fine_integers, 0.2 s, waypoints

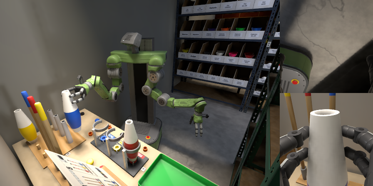R 684 -167 980, 100 -1 0, -1 -100 -1, 37, tips 19 -27 145, 18 26 145, -18 32 146, -18 -33 146. L 187 561 513, 0 0 -100, 94 33 0, 126, tips 18 74 147, 18 -74 147, -18 -74 147, -18 74 147. Base. Camera 1194 445 1341, -84 -31 -45, -32 95 -5
68361,-16736,98012,22146,-213,22210,3692,1856,-2709,14481,1842,2583,14471,-1842,3216,14583,-1842,-3317,14603,18706,56094,51306,18197,25564,-30,12610,1842,7400,14657,1842,-7407,14654,-1842,-7407,14654,-1842,7408,14653,0,0,0

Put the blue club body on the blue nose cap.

65323,-12624,99248,22178,-102,22195,2214,1851,148,13223,1842,-1623,12295,-1842,-1711,12114,-1842,1675,12051,18708,56084,51315,18196,25557,-22,12610,1842,7401,14657,1842,-7408,14653,-1842,-7408,14653,-1842,7408,14653,0,-2,0
